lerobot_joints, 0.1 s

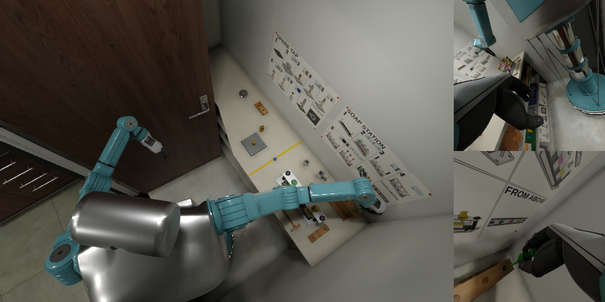R joints 7 43 103 66 -36 -73 31, -86 -824 1086, -2 -2 -100, -71 -70 4, 18, tips 15 31 124, 24 63 125, 6 64 125. L joints 57 1 -51 52 79 -98 -95, 431 4 1070, -2 -2 -100, 71 71 -3, 45, tips 16 -17 125, 24 -76 126, 6 -77 126. Torso joints 523. Base. Camera -44 -221 2169, 34 -8 -94, -28 -96 -2
{"right_j1.pos": 7.5, "right_j2.pos": 43.1, "right_j3.pos": 102.9, "right_j4.pos": 66.1, "right_j5.pos": -35.6, "right_j6.pos": -73.0, "right_j7.pos": 31.1, "right_grip.pos": 19, "right_thumb_x.pos": 15.0, "right_thumb_y.pos": 30.7, "right_thumb_z.pos": 123.8, "right_index_x.pos": 23.8, "right_index_y.pos": 63.3, "right_index_z.pos": 125.2, "right_middle_x.pos": 6.1, "right_middle_y.pos": 64.0, "right_middle_z.pos": 125.0, "left_j1.pos": 56.6, "left_j2.pos": 1.0, "left_j3.pos": -50.6, "left_j4.pos": 51.8, "left_j5.pos": 79.0, "left_j6.pos": -97.8, "left_j7.pos": -94.5, "left_grip.pos": 46, "left_thumb_x.pos": 15.6, "left_thumb_y.pos": -17.1, "left_thumb_z.pos": 124.6, "left_index_x.pos": 23.9, "left_index_y.pos": -76.4, "left_index_z.pos": 125.7, "left_middle_x.pos": 6.1, "left_middle_y.pos": -76.8, "left_middle_z.pos": 125.7, "t1.pos": 523.1, "forward.pos": 0.0, "left.pos": 0.0, "turn_left.pos": 0.0}

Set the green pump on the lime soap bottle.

{"right_j1.pos": 7.9, "right_j2.pos": 37.7, "right_j3.pos": 101.5, "right_j4.pos": 76.9, "right_j5.pos": -26.3, "right_j6.pos": -75.3, "right_j7.pos": 16.5, "right_grip.pos": 3, "right_thumb_x.pos": 18.0, "right_thumb_y.pos": 52.7, "right_thumb_z.pos": 115.8, "right_index_x.pos": 21.8, "right_index_y.pos": 51.7, "right_index_z.pos": 121.3, "right_middle_x.pos": 6.1, "right_middle_y.pos": 53.0, "right_middle_z.pos": 121.0, "left_j1.pos": 56.6, "left_j2.pos": 1.0, "left_j3.pos": -50.6, "left_j4.pos": 51.8, "left_j5.pos": 79.0, "left_j6.pos": -97.8, "left_j7.pos": -94.5, "left_grip.pos": 46, "left_thumb_x.pos": 15.5, "left_thumb_y.pos": -17.2, "left_thumb_z.pos": 124.6, "left_index_x.pos": 23.8, "left_index_y.pos": -76.4, "left_index_z.pos": 125.6, "left_middle_x.pos": 6.2, "left_middle_y.pos": -76.8, "left_middle_z.pos": 125.7, "t1.pos": 523.0, "forward.pos": 0.0, "left.pos": -0.1, "turn_left.pos": 0.0}
